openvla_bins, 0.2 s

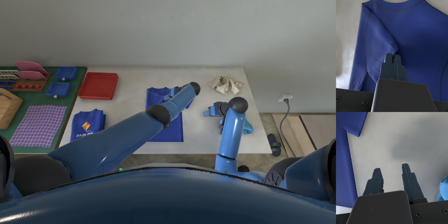R 231 13 791, -28 18 94, 96 2 28, 35. L -12 -91 902, -66 14 74, 75 24 62, 2. Base. Camera 784, 0 -47 -88

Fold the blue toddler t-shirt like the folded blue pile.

128 128 128 128 128 128 94 128 129 129 128 126 129 0 128 128 128
